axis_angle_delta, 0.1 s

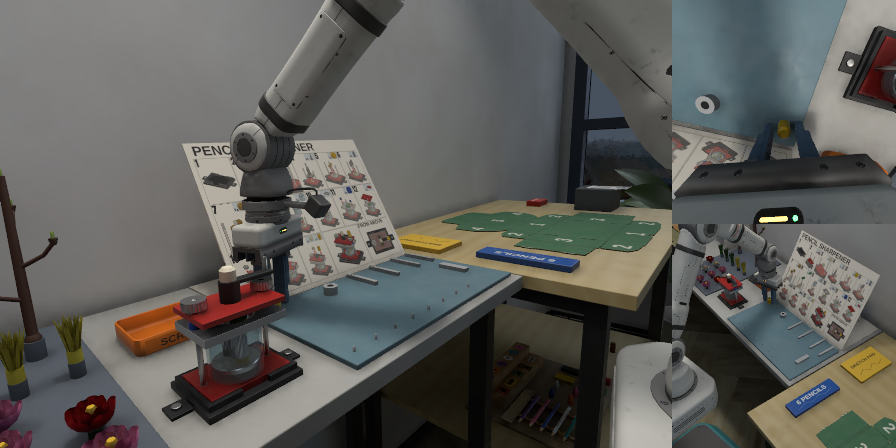R 589 62 29, 0 0 -100, -17 99 0, 31. Camera 184 458 245, 57 -80 -19, -82 -58 -5

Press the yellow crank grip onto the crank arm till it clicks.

position: 0.0 0.0 -0.3
